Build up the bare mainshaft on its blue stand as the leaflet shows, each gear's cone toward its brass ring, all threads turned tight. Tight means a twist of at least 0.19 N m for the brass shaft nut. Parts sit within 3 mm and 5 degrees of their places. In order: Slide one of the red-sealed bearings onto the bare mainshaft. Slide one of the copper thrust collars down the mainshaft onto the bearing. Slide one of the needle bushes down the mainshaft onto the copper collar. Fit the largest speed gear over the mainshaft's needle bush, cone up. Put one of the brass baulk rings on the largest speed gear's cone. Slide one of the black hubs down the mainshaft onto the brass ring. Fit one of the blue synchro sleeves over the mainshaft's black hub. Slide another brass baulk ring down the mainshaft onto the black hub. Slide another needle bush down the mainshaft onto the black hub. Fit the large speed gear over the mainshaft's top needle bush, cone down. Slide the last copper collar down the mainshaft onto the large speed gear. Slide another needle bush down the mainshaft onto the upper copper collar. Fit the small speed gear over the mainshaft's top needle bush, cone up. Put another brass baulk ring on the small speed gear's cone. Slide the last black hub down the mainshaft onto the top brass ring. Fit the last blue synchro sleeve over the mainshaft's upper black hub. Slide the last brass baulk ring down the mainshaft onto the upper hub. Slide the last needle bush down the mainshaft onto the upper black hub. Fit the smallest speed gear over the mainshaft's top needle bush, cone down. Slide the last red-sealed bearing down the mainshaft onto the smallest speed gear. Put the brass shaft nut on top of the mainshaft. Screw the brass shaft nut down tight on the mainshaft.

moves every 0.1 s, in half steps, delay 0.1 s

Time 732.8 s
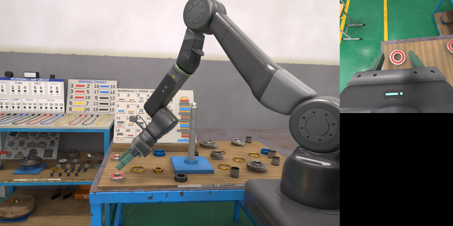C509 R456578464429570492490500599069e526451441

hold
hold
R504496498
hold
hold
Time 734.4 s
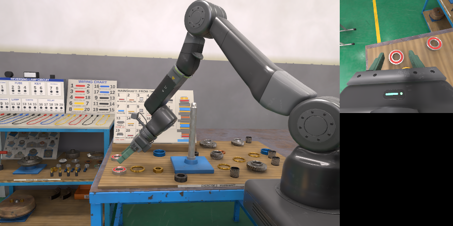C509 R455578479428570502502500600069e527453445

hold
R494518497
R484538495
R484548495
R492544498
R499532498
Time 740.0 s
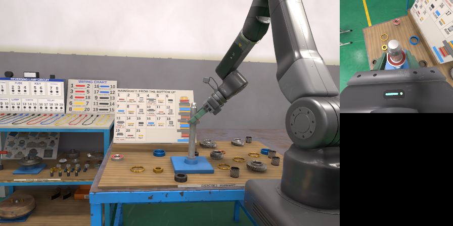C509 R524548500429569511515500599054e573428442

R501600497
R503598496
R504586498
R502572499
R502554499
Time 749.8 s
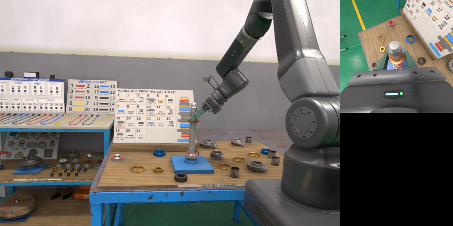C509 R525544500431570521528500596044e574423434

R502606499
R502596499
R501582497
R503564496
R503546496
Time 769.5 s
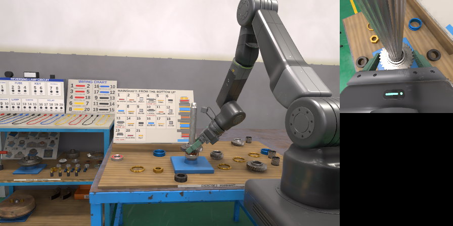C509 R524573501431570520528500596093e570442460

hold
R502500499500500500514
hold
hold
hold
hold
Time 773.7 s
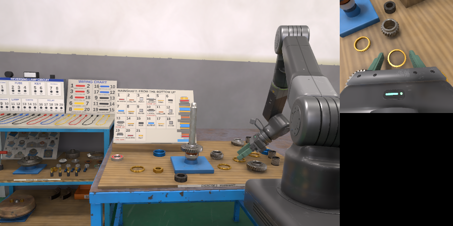C509 R583589525431569520528500596072e608461476

R499508498
hold
hold
R499498498500500500474
hold
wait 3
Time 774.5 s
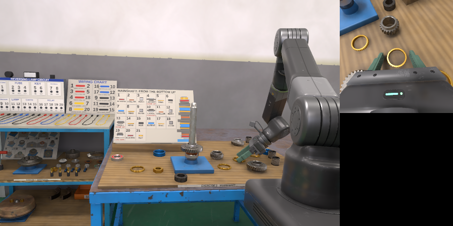C509 R583590525431569520528500596072e608463477

hold
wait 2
R494472497
R485444494
R473420487
R460410481
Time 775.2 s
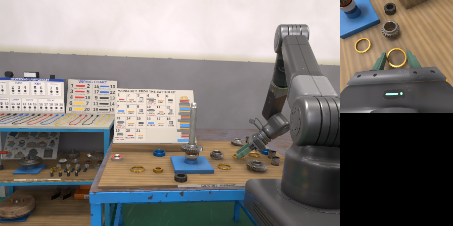C509 R581583524431570520529500596058e605455472

R449404478
R444406476
R442408477
R444408476
R443408474
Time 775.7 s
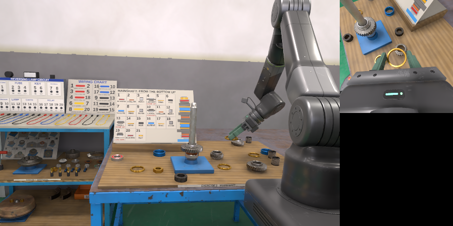C509 R569561519431570520529500596058e596439459

R443408474
R441408475
R441410475
R438412474
R435414472
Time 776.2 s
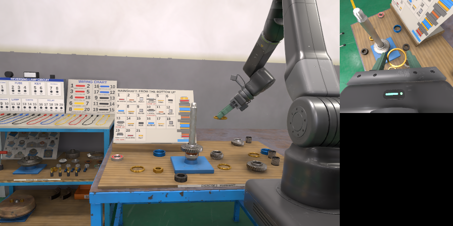C509 R554537513431570520529500596058e587425439

R430420467
R426432468
R423454467
R423476467
R435498472
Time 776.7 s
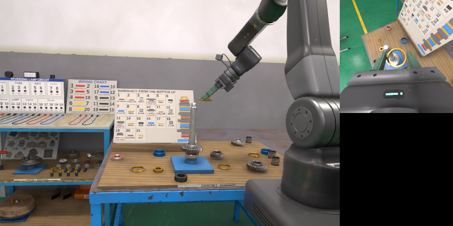C509 R533518504431570520528500596058e580417419

R453508480
R475508488
hold
R501498497502500499500
hold
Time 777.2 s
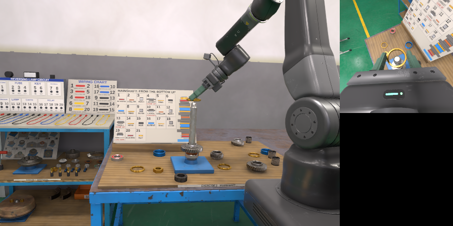C509 R524519500431570520528500596058e578417418

R502498499500500500500
R502500499
R502502499
R502516499
R502534499
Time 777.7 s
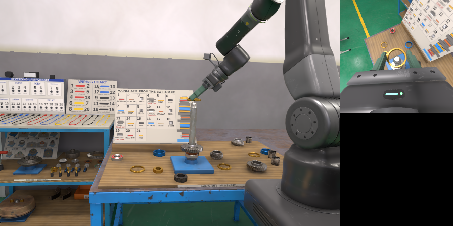C509 R524520501431570520528500596058e578417419

R502556499
R502572499
R502590499
R501598497
R501600497
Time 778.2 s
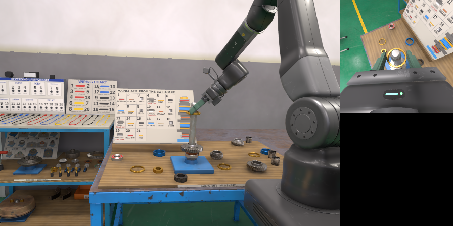C509 R524536501431570520528500596058e575421430

R503596496
R503584496
R504568498
R502550499
R501536497
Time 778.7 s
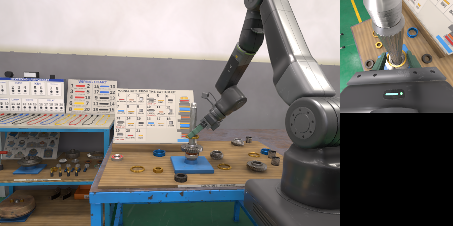C509 R524561501431570520528500596058e571434451

R501524497
R501516497
R502510499
R502506499
hold
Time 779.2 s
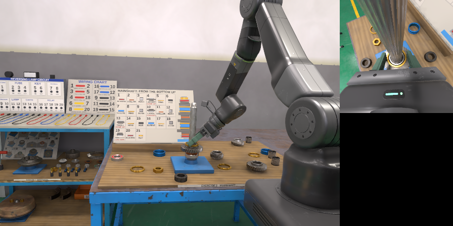C509 R524566500431570520528500596058e570437455

R501500497
hold
hold
R499500498500500500514
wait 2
R502500499
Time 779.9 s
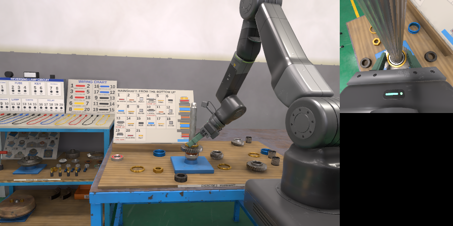C509 R524567500431570520528500596072e570438455

hold
hold
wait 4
R504498498
hold
hold
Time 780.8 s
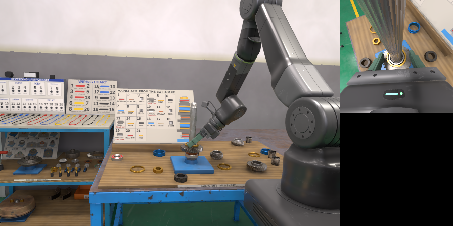C509 R525567500431570520528500596072e571438455

hold
R526486493
R553470489500500500489
R572454507
R567454532
R534476568
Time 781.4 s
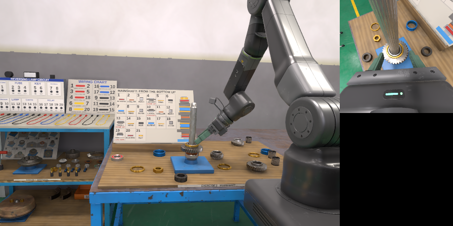C509 R536560501431570520528500596070e579433451

R496508593
R474538603
R473552597
R483562582
R492564568
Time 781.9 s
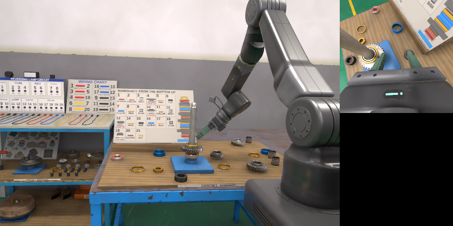C509 R534567525431570520528501596061e576447466

R500556550
R505544534
R504524516
hold
hold
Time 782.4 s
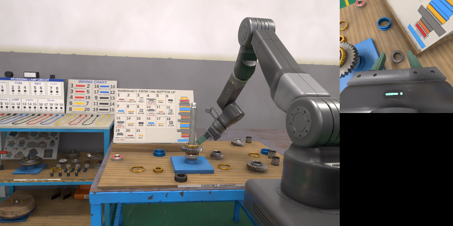C509 R534578535431570520528500596061e575457474

hold
R492518502
R484538504
R485548501
R491542500
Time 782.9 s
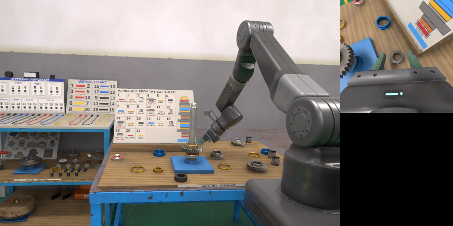C509 R532582536431570520528500596061e574460476

R497530499
R497518499
R499508498
hold
R502498499
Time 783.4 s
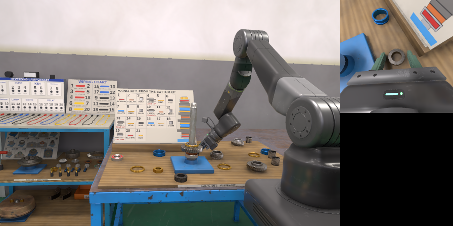C509 R531590536431570520528500596061e573466479

R502498499501500502474
hold
hold
hold
hold
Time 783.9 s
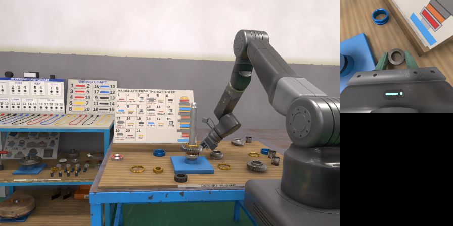C509 R531590536431569521528500596047e573466479

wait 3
R501470497
R501438497500502500500
R501408497500504500500
R499396498500508500500
R501388497500508500500
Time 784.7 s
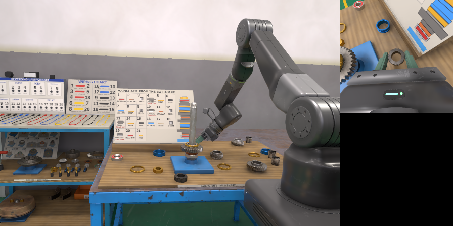C509 R531573536432569523532500595047e574453471

R500386496500510500500
R499388489500510500500
R497388486500510500500
R497390477500510500500
R494392469500512500500
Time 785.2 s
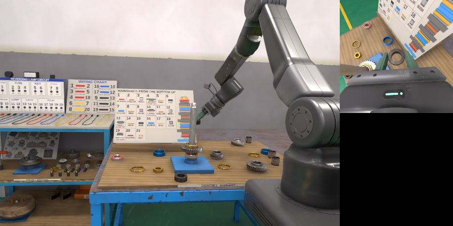C509 R531547534434569528539500592047e574438456

R491398455500512500500
R489406442500510500500
R488418427500510500500
R486432416500510500500
R484454411500508500500
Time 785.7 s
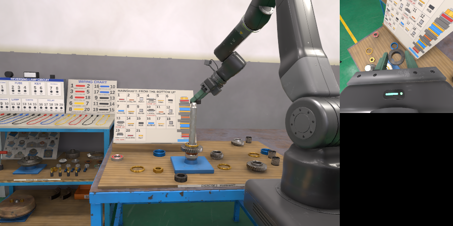C509 R528521517438570536550500587047e577419425

R484474416500506500500
R487494430
R491504446
R497506470
R499500489500500500500
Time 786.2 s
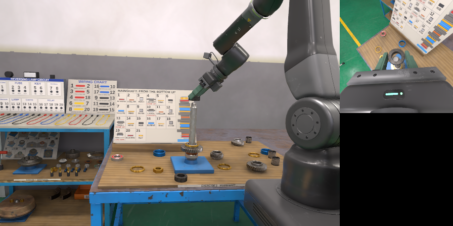C509 R525519501439570538552500585047e578415412

R502498499
hold
hold
hold
R502516499
R502536499
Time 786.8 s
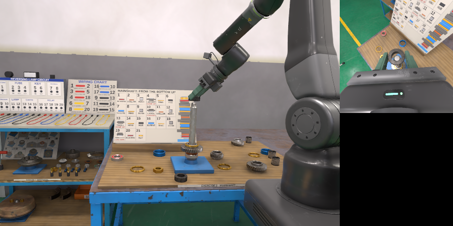C509 R525519501439570538552500585047e578415412

R500546500
R499548498
R501562497
R503578496
R502594499
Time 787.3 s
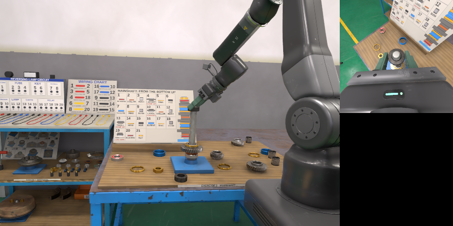C509 R525534501439570538552500585047e574419424

R502602499
R502598499
R501586497
R501566497
R503550496
